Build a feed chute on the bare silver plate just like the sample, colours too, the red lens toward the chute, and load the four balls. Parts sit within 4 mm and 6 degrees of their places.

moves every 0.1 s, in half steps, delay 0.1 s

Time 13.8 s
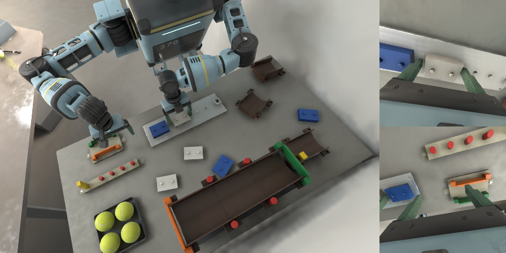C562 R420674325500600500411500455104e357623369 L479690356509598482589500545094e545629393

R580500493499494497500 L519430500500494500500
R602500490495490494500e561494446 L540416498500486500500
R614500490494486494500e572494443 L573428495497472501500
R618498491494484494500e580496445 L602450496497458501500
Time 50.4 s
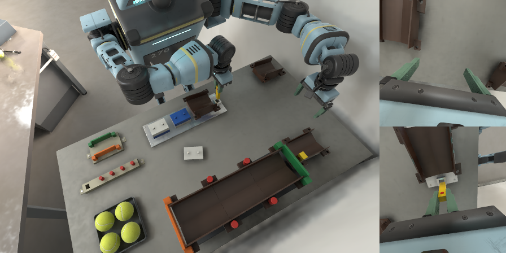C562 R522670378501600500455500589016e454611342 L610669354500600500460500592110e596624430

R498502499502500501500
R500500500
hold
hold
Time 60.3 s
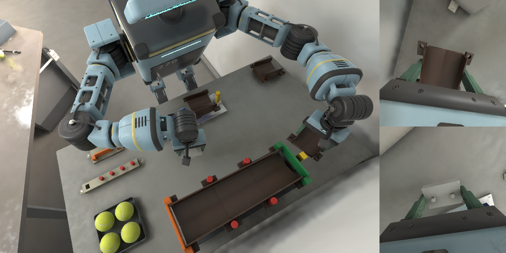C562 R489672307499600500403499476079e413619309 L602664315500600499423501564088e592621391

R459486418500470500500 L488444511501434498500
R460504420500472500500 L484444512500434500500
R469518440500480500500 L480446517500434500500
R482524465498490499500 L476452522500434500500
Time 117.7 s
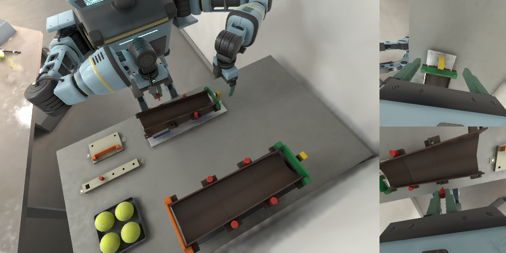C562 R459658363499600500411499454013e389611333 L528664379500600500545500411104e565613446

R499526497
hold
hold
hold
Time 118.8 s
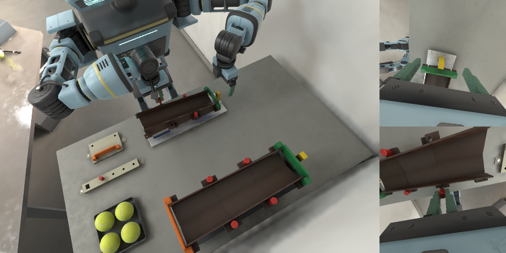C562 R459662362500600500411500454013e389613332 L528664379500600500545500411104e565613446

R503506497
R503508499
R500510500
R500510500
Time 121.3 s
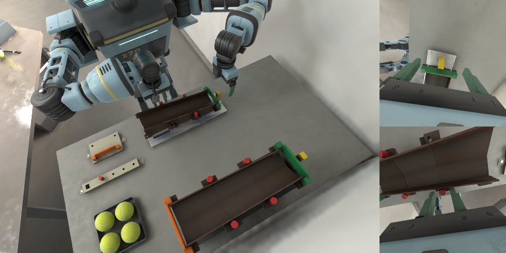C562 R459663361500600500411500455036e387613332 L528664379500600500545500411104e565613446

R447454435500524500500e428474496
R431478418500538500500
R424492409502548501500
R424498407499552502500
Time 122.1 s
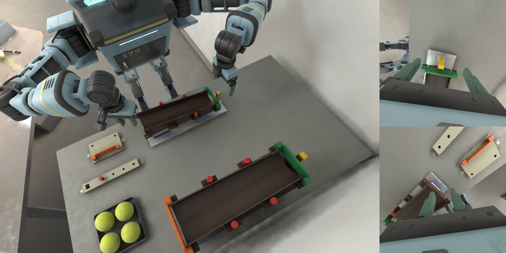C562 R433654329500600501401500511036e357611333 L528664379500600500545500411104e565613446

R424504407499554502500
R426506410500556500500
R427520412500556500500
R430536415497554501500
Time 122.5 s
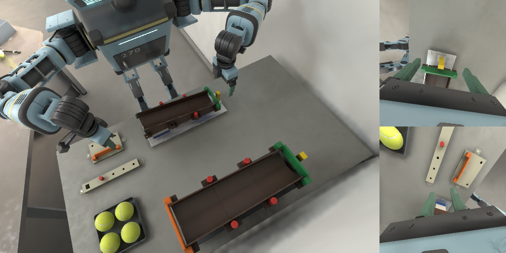C562 R414655306500600501417499555036e344614336 L528664379500600500545500411104e565613446

R440560425497554501500
R450582438500552500500e487526502
R467600458500544500500e491530501
R481604475497534501500
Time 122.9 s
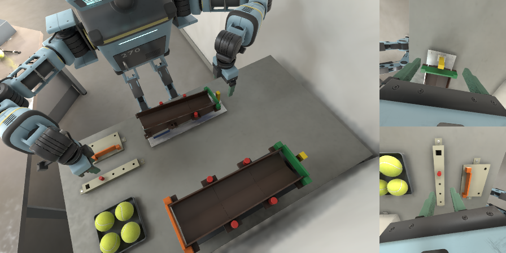C562 R403667292500600501441499581036e341618337 L528664379500600500545500411104e565613446

R491592489497520501500
R497572495
R501544498
R502526501
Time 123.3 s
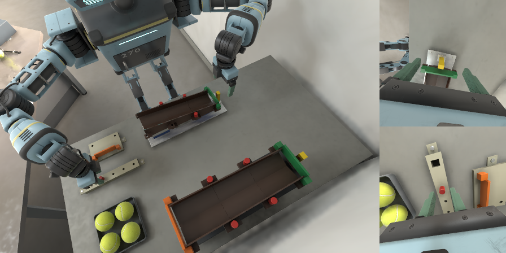C562 R400688289499600501455499589036e341626337 L528664379500600500545500411104e565613446

R502512501
hold
hold
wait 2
R500500500500500500464
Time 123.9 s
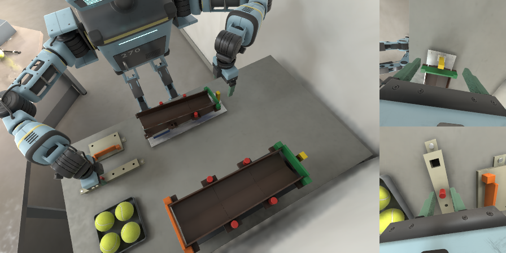C562 R400690289499600500455499589036e341627337 L528664379500600500545500411104e565613446

hold
hold
hold
hold
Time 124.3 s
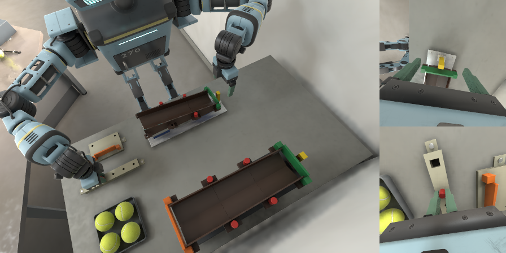C562 R400690289499600500455499589013e341627337 L528664379500600500545500411104e565613446

hold
R500490500
R500472500
R500454500
R499442502501502498500
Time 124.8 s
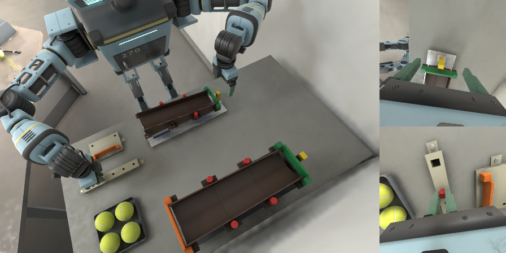C562 R400685289499600500455500589013e340625337 L528664379500600500545500411104e565613446

R505426504500512500500
R512406508500526500500e507460498
R528392517500540500500e516450495
R542394528502550501500
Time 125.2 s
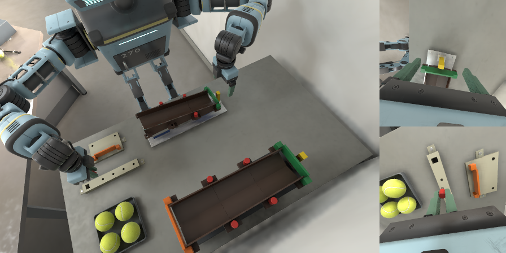C562 R402668290500600500468500595013e340620337 L528664379500600500545500411104e565613446

R561410540502556501500
R579430550502558501500
R591456558502558501500
R598478562500558500500
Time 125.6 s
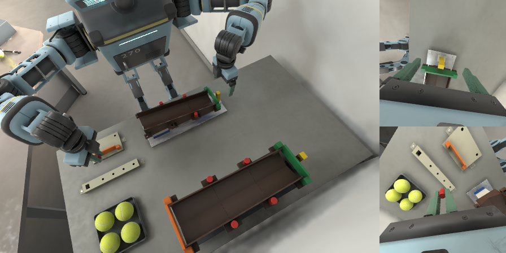C562 R419650301500600500515500599013e351610334 L528663379500600500545500411104e565613446

R601492565500558500500
R603498566500558500500e572482491
R603500566503560499500e577478495
R603500566501560498500
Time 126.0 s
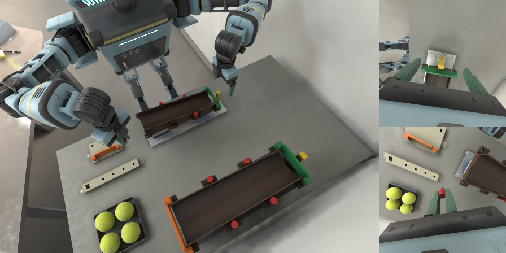C562 R441649315500600500556500583013e367606332 L528664379500600500545500411104e565613446

R603502566500558500500
R604504564500558500500
R600512563500550500500
R596522561501536498500
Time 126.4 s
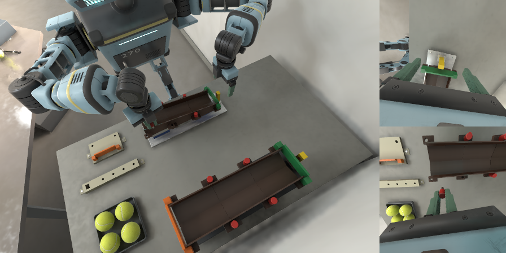C562 R461649328499600500582501557013e382604333 L528664379500600500545500411104e565613446

R573538548501522498500
R537554522
R509554505
R498538499
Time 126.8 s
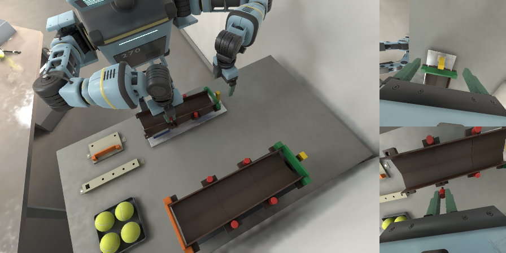C562 R473660336500600500589500545013e396608335 L528664379500600500545500411104e565613446

R498518499500500500500
R500506500
hold
hold
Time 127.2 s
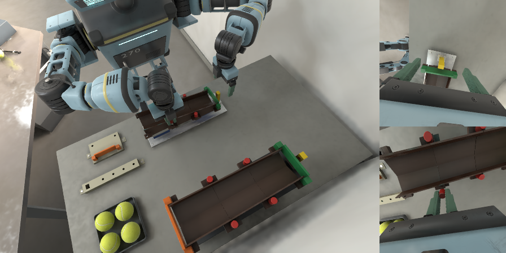C562 R473662336500600500589500545013e396609335 L528664379500600500545500411104e565613446

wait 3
R498502499
R497506501
R497508503
R499506504
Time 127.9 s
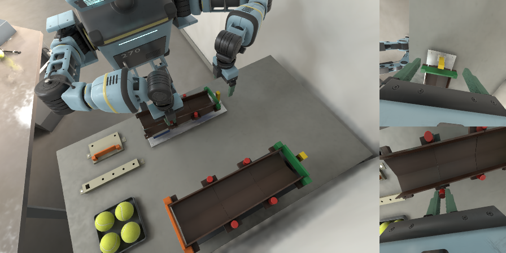C562 R473663336500600500589500545013e396609335 L528664379500600500545500411104e565613446

R499508502
R500510500
R500510500
R500508500e502498501
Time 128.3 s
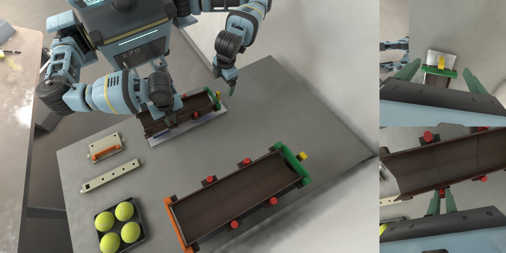C562 R473665336500600500589500545013e395611334 L528664379500600500545500411104e565613446

R500510500e502498501
R500510500
R500510500
R500508500
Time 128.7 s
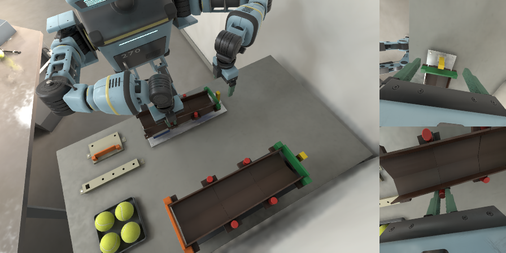C562 R473667336500600500589500545013e395611334 L528664379500600500545500411104e565613446

R500510500
R500510500
R500510500
R500508500
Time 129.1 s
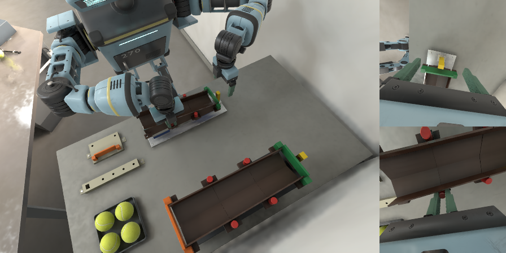C562 R473669336500600500589500545013e396612334 L528664379500600500545500411104e565613446

R500506500
hold
hold
R500502500500500500519
R500500500
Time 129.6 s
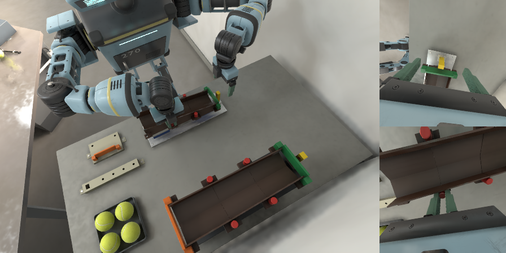C562 R473669336500600500589500545014e396612334 L528664379500600500545500411104e565613446

hold
hold
hold
R500496500
R500478500
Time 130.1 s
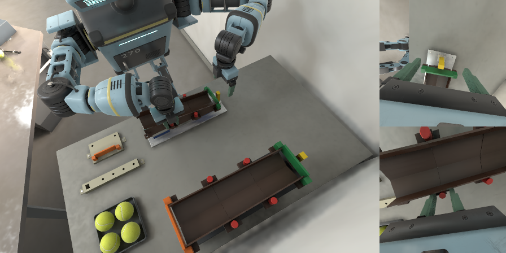C562 R473669336500600500589500545032e396612334 L528664379500600500545500411104e565613446

R496458499
R478442495500496500500
R455438490500488500500
R426454483500468500500
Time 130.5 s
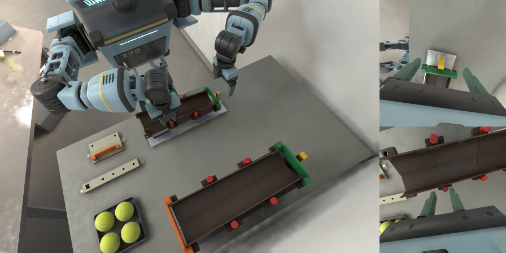C562 R468658335500600500587500549032e391607334 L528664379500600500545500411104e565613446

R403478480500450500500
R396492478500440500500
R396496478499436502500e398508497
R396498478499436502500e400508504
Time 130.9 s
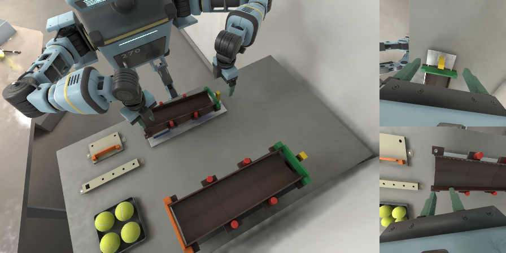C562 R446655331500600500559500580032e369607332 L528664379500600500545500411104e565613446

R396500478499436502500e400510511
R396506478502436501500
R398510479500436500500
R400522479499436502500
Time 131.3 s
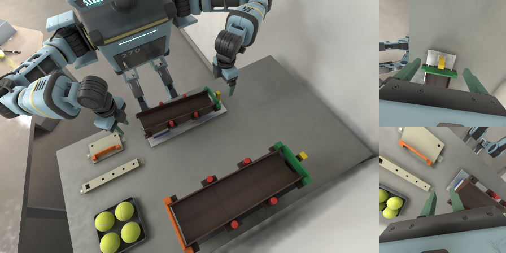C562 R424655326501600500515500599032e348611335 L528664379500600500545500411104e565613446

R406536479499434502500
R418558481500436500500
R433576485500440500500
R457586491499454502500e465528518
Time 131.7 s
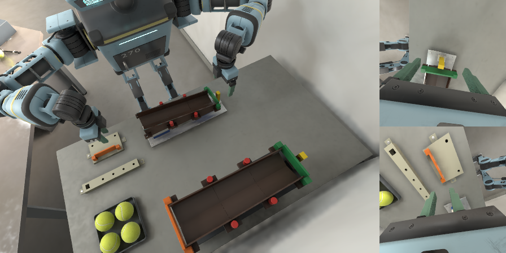C562 R406667322500600500468500595032e331619342 L528664379500600500545500411104e565613446

R478584495499470502500
R492564498500486500500
R498540499500496500500
R501518498
